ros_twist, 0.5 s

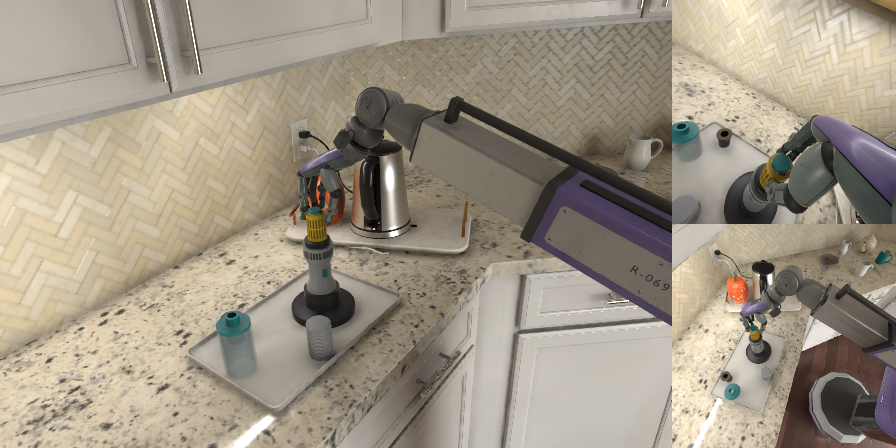R 750 237 1132, -11 24 -96, 93 36 -2, 34, tips 15 19 123, 21 68 123, 4 68 123, -12 62 120, -28 64 108. Camera 11 668 1535, 75 -49 -45, -57 -82 -6

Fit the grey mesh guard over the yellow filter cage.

twist: {linear: {x: -0.064, y: -0.099, z: 0.000}, angular: {x: 0.37, y: 0.07, z: -0.16}}
gripper: {position: 0.067}
thumb: {thumb_x: 0.000, thumb_y: -0.025, thumb_z: -0.002}
index: {index_x: 0.000, index_y: 0.036, index_z: -0.002}
middle: {middle_x: 0.000, middle_y: 0.036, middle_z: -0.001}
ring: {ring_x: 0.000, ring_y: 0.046, ring_z: 0.000}
little: {little_x: 0.001, little_y: 0.040, little_z: -0.005}
